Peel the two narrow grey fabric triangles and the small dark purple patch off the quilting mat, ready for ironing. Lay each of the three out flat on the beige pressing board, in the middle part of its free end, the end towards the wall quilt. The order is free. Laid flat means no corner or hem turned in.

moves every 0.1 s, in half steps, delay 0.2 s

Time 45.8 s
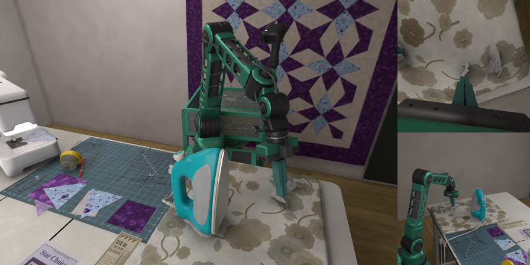C526 R564630399514595472589500546001e518521509

R508514513485526494500
R501514508490516497500
R496514503
R496510501
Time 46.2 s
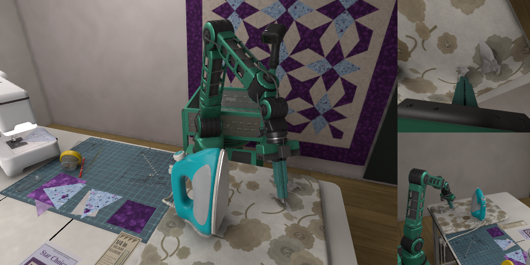C526 R566634402511590459596500527001e519519515

R500500502500500500510
R500498502
hold
hold
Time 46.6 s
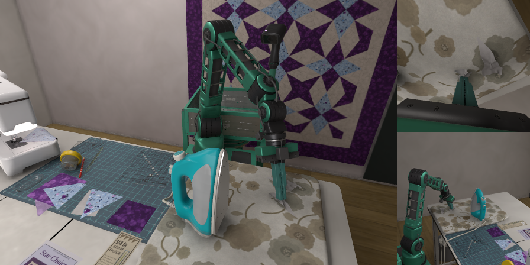C526 R565636402510590457597500524001e519519514

hold
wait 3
R501486506
R499472510
R488448517
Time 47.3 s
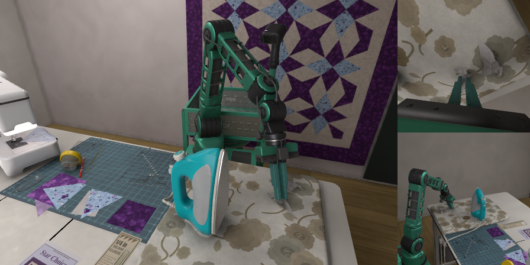C526 R565636402510590457597500524011e519519514

R473434523
R444442525500490500500
R418462524500480500538
R401478522500476500500
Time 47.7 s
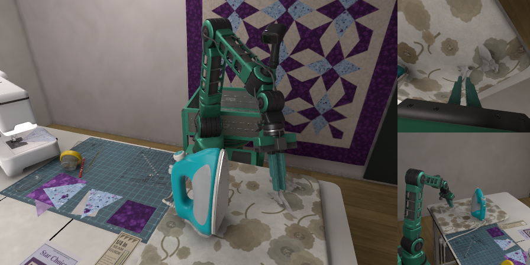C526 R563627405510590457597500524011e517518522

R399488522500478500500
R399494520500478500500
R397494519500478500500
R395494519500478500500
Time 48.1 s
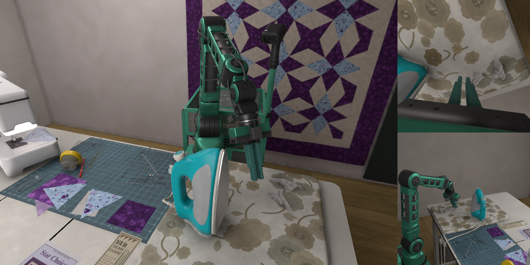C526 R543622409517590459592500539011e514516534

R399494520500478500500
R399494520500478498500
R399494520500480498500
R397494517500480500500
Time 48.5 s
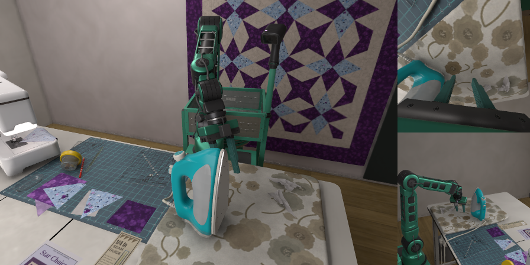C526 R521621412524589462584501554049e511516536

R396498513500480500500
R397500505500480500500
R397502499500478500500
R396506491500476500500
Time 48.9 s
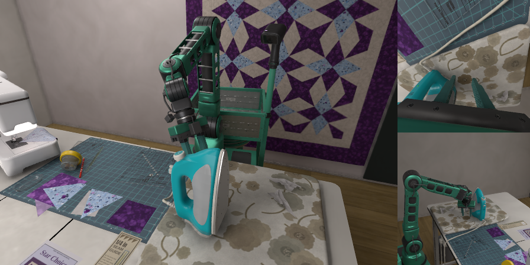C526 R499620416530589466575500566049e507517530

R402510482500476500500
R405514470500476500500
R408518458498476500500
R414522447498476498500
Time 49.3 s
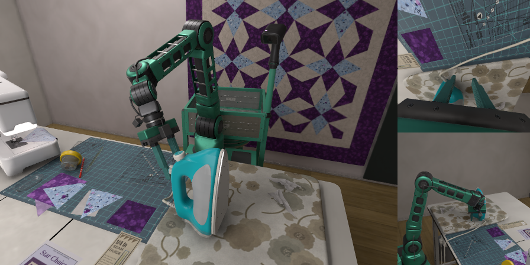C526 R475621412536589472561500579049e493522510

R422522444498476498500
R425526440500478500500
R434526443498482500500
R453532454498490500500
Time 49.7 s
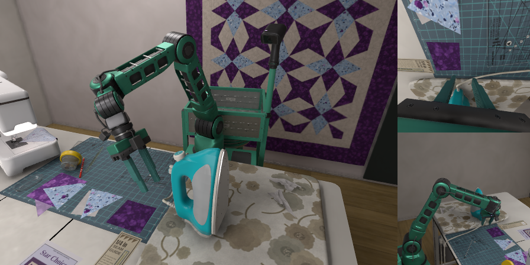C526 R459626402541589478547500588049e478531495

R472534468498496500500
R488526480
R495518493
hold
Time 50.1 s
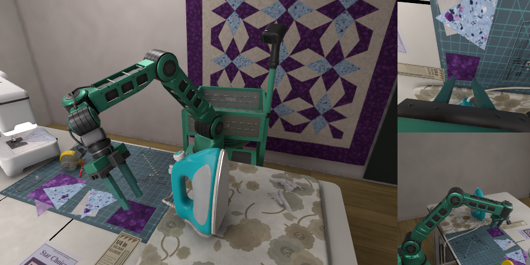C526 R447634391543589482539500592049e462545482

R502502502500500500500
R502498502
hold
hold
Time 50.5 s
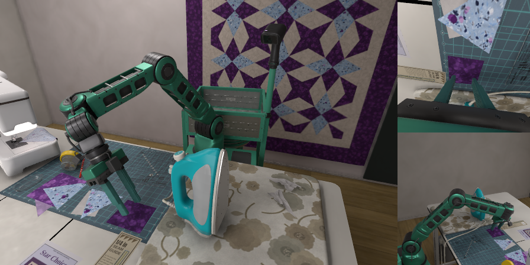C526 R447635391543589482539500592049e463545482

R504506502
R506512501
R508520499
R508522499500502500500
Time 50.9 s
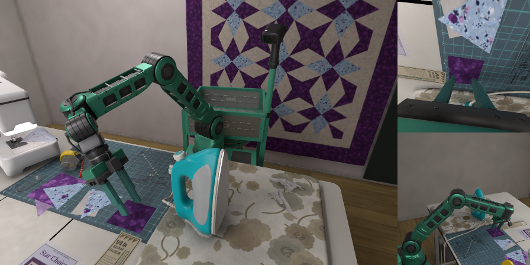C526 R447636391543589482539500592049e463545481

R506520499
R502516502
R502508502
hold
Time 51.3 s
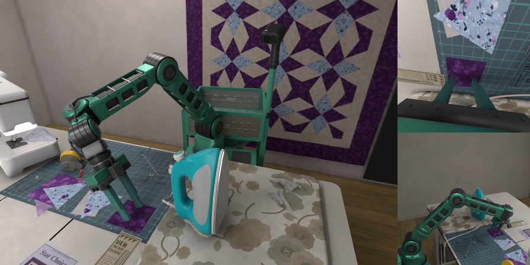C526 R448640390543588481540500592049e464545480

R503502504502512502500
R505502507503526504500
R509502509505542507500
R510502515507556509500
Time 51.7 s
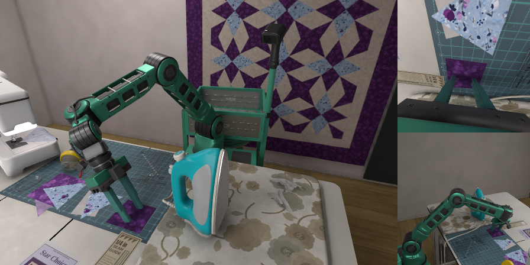C526 R449641390541589480545500589050e469542481

R508502517507562509500
R506502519509564509500
R504502515511564507500
R504502513513562508500
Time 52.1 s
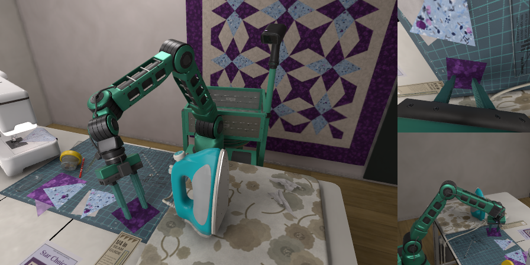C526 R450641392529591471572500569050e481534487

R500502512513562506500
R499502510512564503500
R499502512512564501500
R500502516514564502500
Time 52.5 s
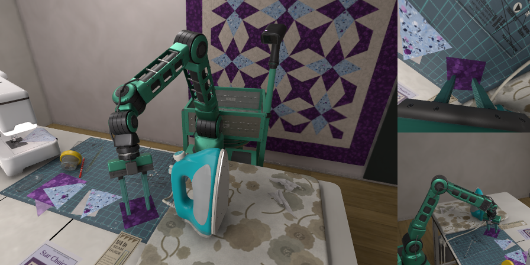C526 R451641394510595469595500530049e493527494

R503502523514564500500
R505502525512560498500
R505502525510550497500
R504502519508536499500
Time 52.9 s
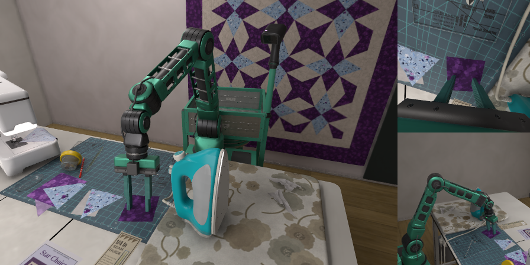C526 R450642397496597476599500484049e499525496

R502500512504518500500
hold
R501490504
R503480504500496500500
